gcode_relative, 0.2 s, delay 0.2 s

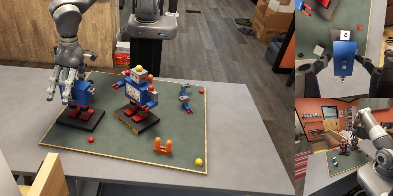R 720 -251 202, 4 -1 -100, 97 -23 4, 76, tips 0 -51 176, 30 119 162, 0 48 178, -30 119 161. Base. Camera 1499 43 752, -80 -1 -60, -4 100 5

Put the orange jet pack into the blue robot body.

G91 G1 X0.4 Y6.9 Z10.2 A-0.2 B0.0 C1.7 S76.6
M100 (index) 0.0 1.3 -0.5
